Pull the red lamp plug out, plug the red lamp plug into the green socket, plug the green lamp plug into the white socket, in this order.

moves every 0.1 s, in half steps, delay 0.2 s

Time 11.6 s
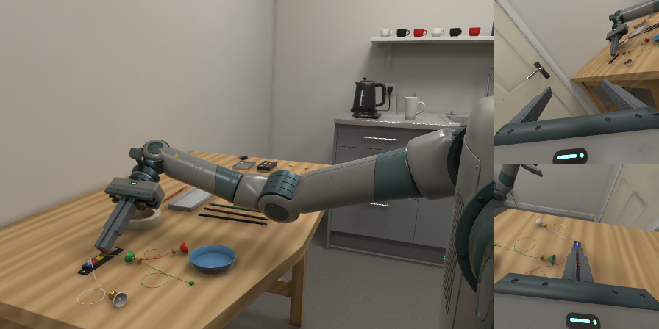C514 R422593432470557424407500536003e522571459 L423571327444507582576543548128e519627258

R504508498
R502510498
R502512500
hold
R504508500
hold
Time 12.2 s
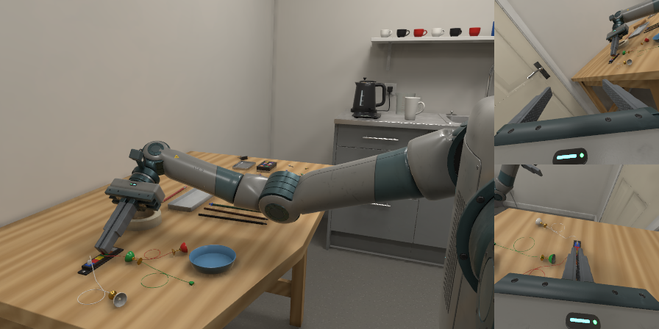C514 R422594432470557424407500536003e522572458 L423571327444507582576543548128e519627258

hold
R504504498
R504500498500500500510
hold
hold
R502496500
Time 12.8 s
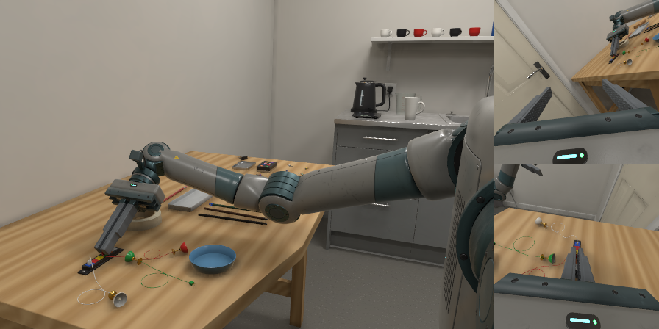C514 R422595432470557423407500536013e522572459 L423572327444507582576543548128e519627258

R502494500
R504482500500504498500
R508468501503512492500
R516460497506526482500
R527460494509540473500e531530517
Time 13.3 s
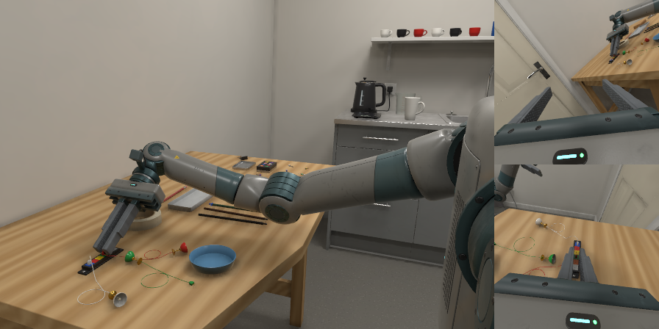C514 R422593432469558424408501538013e523572459 L423572327444507582576543548128e519627258

R537464487511550467500
R546470482511554465500
R554474479511556463500
R563480474509556463503
R569484472509556463500
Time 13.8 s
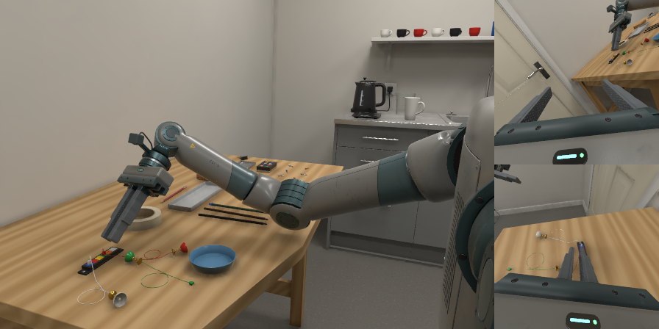C514 R428586430461569439424514564013e529578463 L423571327444507582576543548128e519627258

R573490469510556461500e516490524
R575492469512556461500e513468535
R577496469512556461500e510448545
R579502467512556461500e504440543
R579508469510556461500e496432538
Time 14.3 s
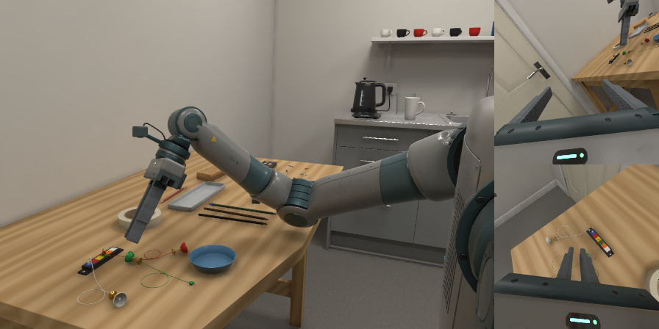C514 R444584424462585464466523591016e534576469 L423571327444507582576543548128e519627258

R577512469510554461500e489428529
R573516471512554461500e482426520
R569522474512556461500e477426512
R565526476512556461503e472428503
R558532479512556461500e470428499
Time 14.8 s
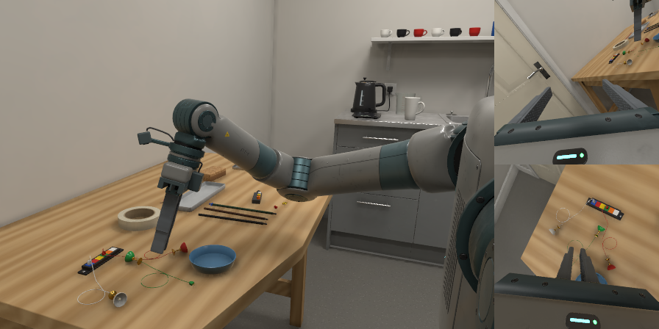C514 R459587417476596484510519598016e533562475 L423571327444507582576543548128e519627258

R550536483510554461500e469432493
R539536488509548467500e473442491
R529530493509540473500e477454490
R518522496506528480500e483462492
R510514497503518488500e488472495
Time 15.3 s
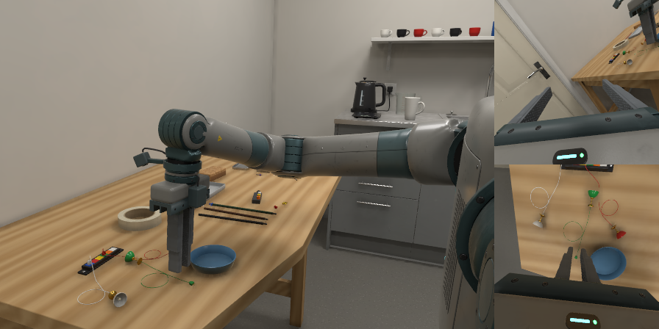C514 R468594414496600495545506589019e528551475 L423571327444507582576543548128e519627258

R506508499501510494500e494484497
Re498492500
hold
R502498502500500500500
hold
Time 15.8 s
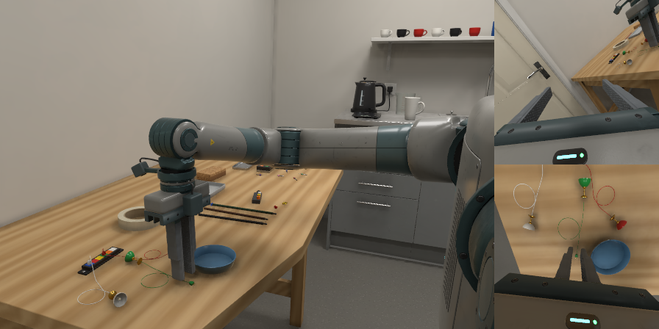C514 R469596413503600497555500584019e526546474 L423572327444507582576543548128e519627258

R502498500
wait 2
R504502500500498500497
R506506501
R508510501500496500500e502498502
R508510499e502488504
R508510499e503486506
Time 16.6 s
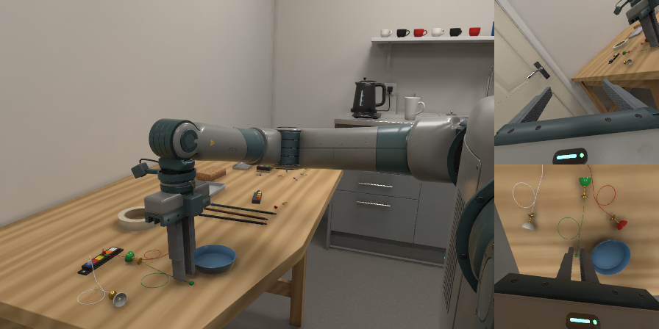C514 R470597413504600498554500584016e526546474 L423572327444507582576543548128e519627258

R506510499e502486504
R508510499
R508510497
R508510497
R508510499
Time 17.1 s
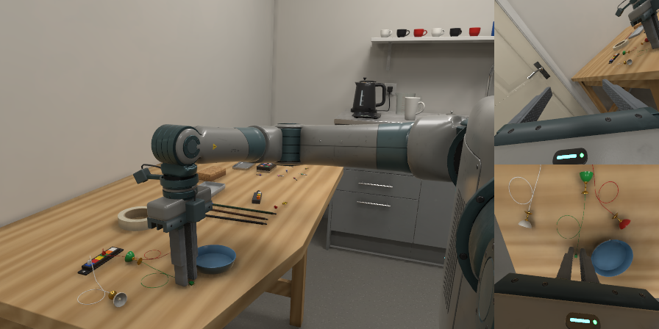C514 R471600413504600498553500585016e526543475 L423571327444507582576543548128e519627258

R502498500
hold
hold
hold
hold
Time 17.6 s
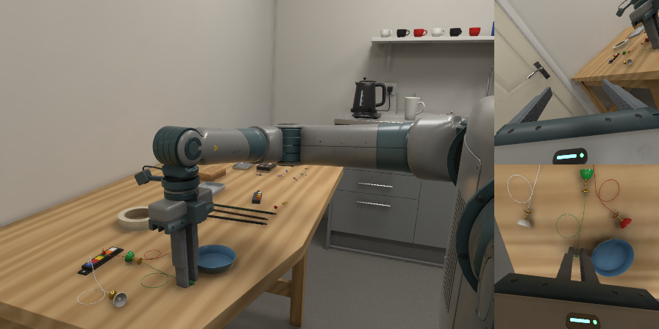C514 R471600413503600498553500585016e527544475 L423572327444507582576543548128e519627258

hold
R502498500500500500495
hold
R502498500500500500497
hold
R502498500500500500497
hold
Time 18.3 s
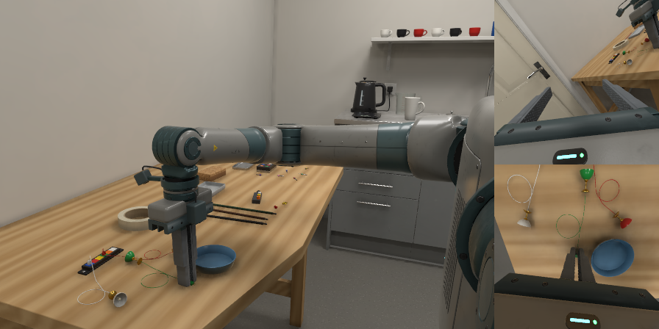C514 R471600413504600498553500585008e526544475 L423571327444507582576543548128e519627258

hold
hold
R498478504502498504500
R491454507503498508500
R477428514510496521500
R464412521515496532500
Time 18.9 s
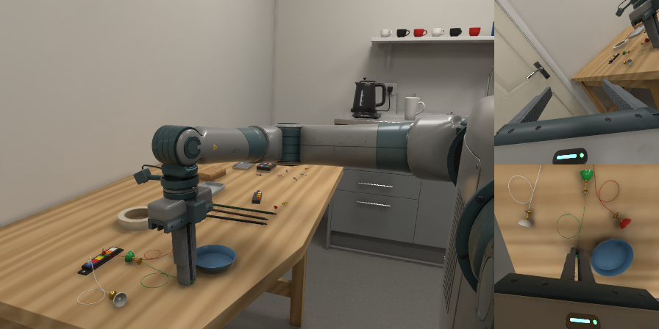C514 R470597413502600498553500585007e526542475 L423572327444507582576543548128e519627258

R447404527518494540500
R437402532520492542500
R424408537522492542500
R418420541522492542500
R412436542522494544500
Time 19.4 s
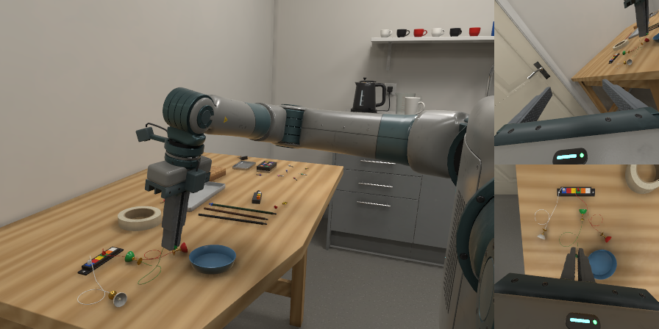C514 R461581418480598509549502587007e527532477 L423571327444507582576543548128e519627258

R410452542522494544500
R410474542522492544500
R410494542522492544500
R416518542522492544500
R422536543520492546500
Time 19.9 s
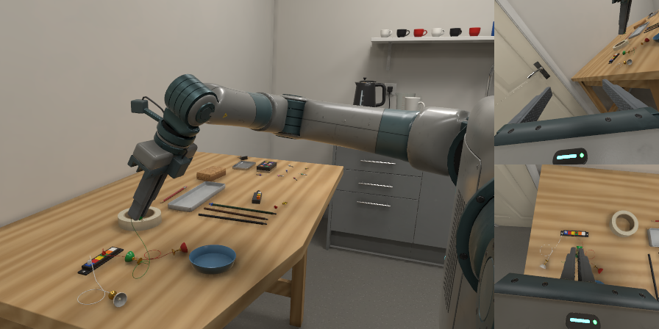C514 R442570426451585522544502590007e527526477 L423572327444507582576543548128e519627258

R432558544520492546500e523570516
R444570543520492544500e527580517
R460572538518494540500e527576515
R475568532517494534500e527574513
R488552523512496525500e523558510
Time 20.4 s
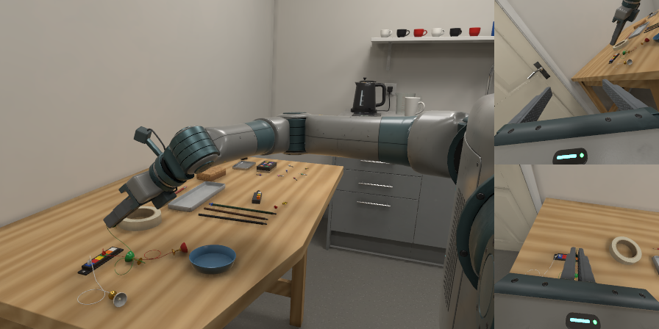C514 R426581436426560530538501592007e531540480 L423572327444507582576543548128e519627258

R497536516508496517500e518544506
hold
R502508504
hold
hold
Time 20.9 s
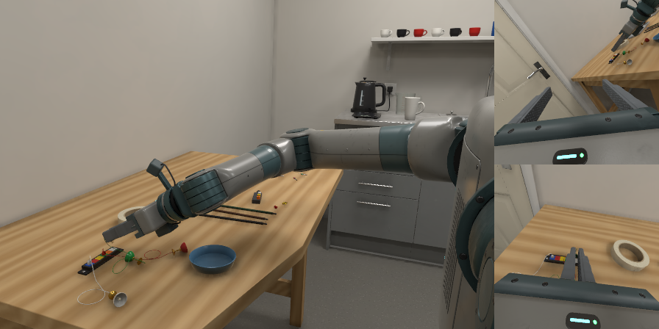C514 R424588439418549532536500593007e535548482 L423571327444507582576543548128e519627258

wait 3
R502502504
R499508508
R497512512502500500500
R497514512
R497512510
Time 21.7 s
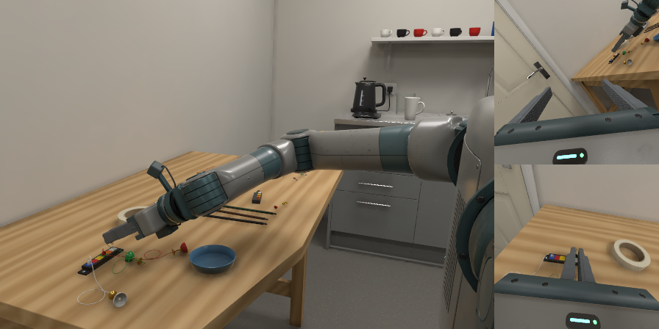C514 R424590440418549531536500593007e535549482 L423571327444507582576543548128e519627258

R499510506
R500506504e498494500
R500506502e496490500
Re496488500
R502504500
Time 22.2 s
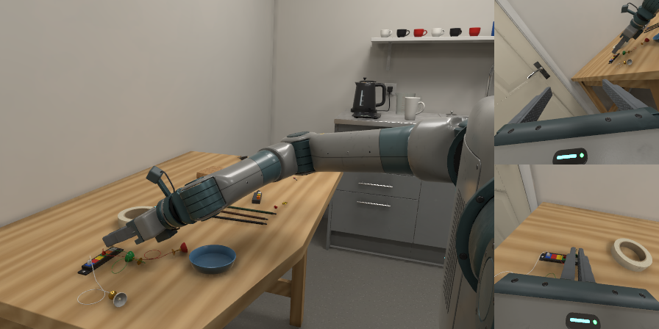C514 R423592441418548532536499593007e535549482 L423571327444507582576543548128e519627258

R506504499e498492500
R508504499e496486500
R510502497e498484502
R512504497e498486502
hold
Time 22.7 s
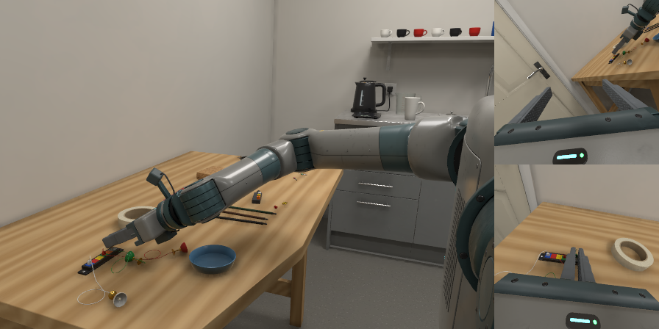C514 R423593442418548532536499593007e535548482 L423571327444507582576543548128e519627258

hold
hold
hold
hold
hold
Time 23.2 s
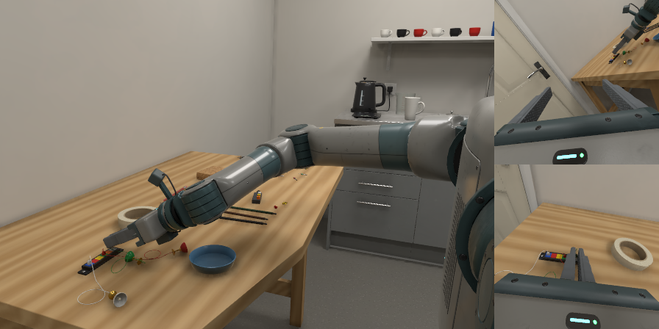C514 R423593441418547532536499593007e535546482 L423572327444507582576543548128e519627258

hold
R508510497e494488497
R511514495e492480497
R511516495e492478497
R511516495e492480497
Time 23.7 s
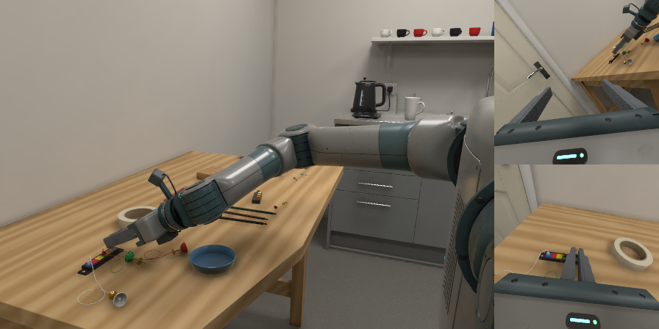C514 R424593441418547532536499593007e534544482 L423571327444507582576543548128e519627258

R510514497
hold
R506508499
R502508500
hold
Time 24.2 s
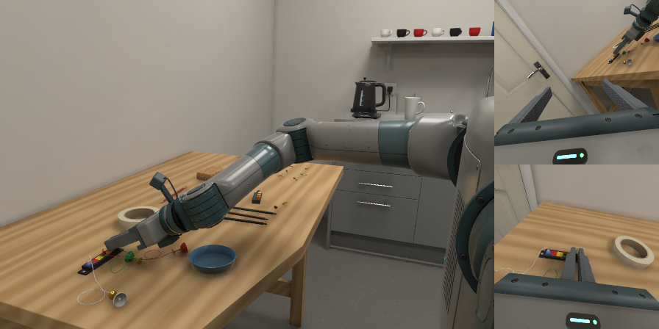C514 R424594441418547532536499593007e533542482 L423572327444507582576543548128e519627258

hold
hold
R502504500e494482497
R502500500500500500507e488464495
Re490470495
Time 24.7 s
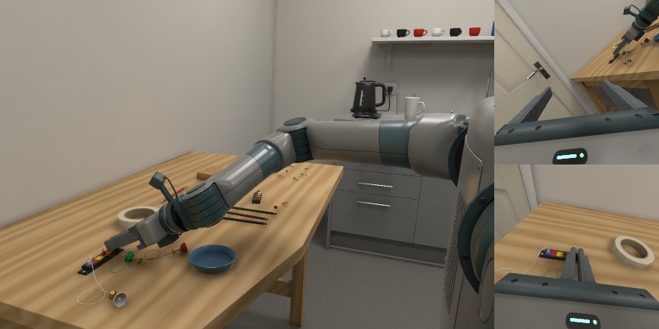C514 R424594441418547532536499593007e533542482 L423571327444507582576543548128e519627258

hold
hold
R502496500
R504482500
R506462501e502472504
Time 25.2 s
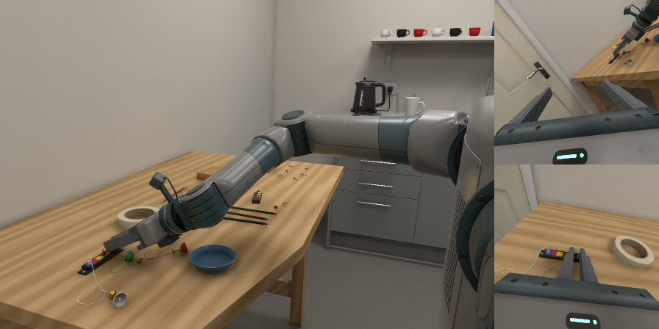C514 R424594441418547532536499593014e532537481 L423571327444507582576543548128e519627258

R520430500500500502500e513456513 Le498500502
R538408500500500502516e522440520 Le496498502
R560398500e534434527
R578404499500500500539 Le500500502
R591418498
